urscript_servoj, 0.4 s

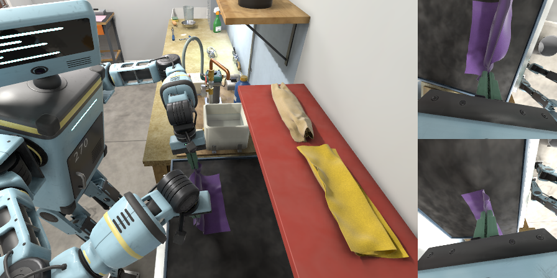R joints 99 50 -74 97 -85 85 -54, 521 -231 117, 12 30 -95, -97 -15 -17, 2. L joints 114 9 -91 87 89 -81 -2, 492 -46 121, 19 -12 -97, -97 -17 -17, 2. Torso joints 485. Base. Camera 590 -599 746, -6 74 -67, 100 9 0
servoj([1.7296, 0.8739, -1.2853, 1.6854, -1.4844, 1.4764, -0.9423]) # right
rq_move(250) # right
servoj([1.9868, 0.1555, -1.5948, 1.5209, 1.5569, -1.4179, -0.0381]) # left
rq_move(250) # left
set_torso([0.485])
set_base([0.000, 0.000, 0.0000])

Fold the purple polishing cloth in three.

servoj([1.6980, 0.9360, -1.2879, 1.8074, -1.5423, 1.4170, -0.8784]) # right
servoj([1.9873, 0.1540, -1.6246, 1.6060, 1.4957, -1.4109, 0.0626]) # left
set_base([0.000, 0.000, 0.0001])
